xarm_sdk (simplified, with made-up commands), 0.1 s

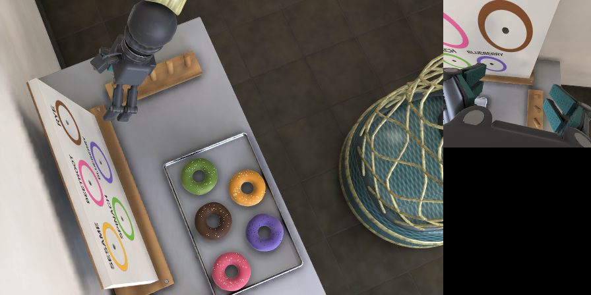R 925 -244 220, 53 12 -84, -7 -98 -18, 112. Camera 843 234 1428, -8 -24 -97, -95 32 0
arm.set_servo_cartesian([925.4, -243.9, 219.8, -167.7, -30.7, -10.5])
arm.set_gripper_position(849)

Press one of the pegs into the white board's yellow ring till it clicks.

arm.set_servo_cartesian([928.8, -263.4, 207.3, -170.4, -32.3, -4.5])
